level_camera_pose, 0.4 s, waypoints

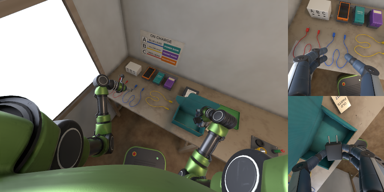R 371 718 237, 1 100 -1, 11 -1 -99, 35, tips 0 -31 145, 12 21 146, -12 21 146. L -133 676 483, 24 82 52, 91 0 -41, 43, tips 0 31 145, 12 -30 147, -12 -30 147. Base. Camera 874, 0 86 52, 100 0 0
R593680309501600499511499401035t500500500i500500500m500500500 L467669371524582552591500459043t500500500i500500500m500500500 B500500500

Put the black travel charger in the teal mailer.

R578691324501600500527500404020t500513497i500490497m500490497
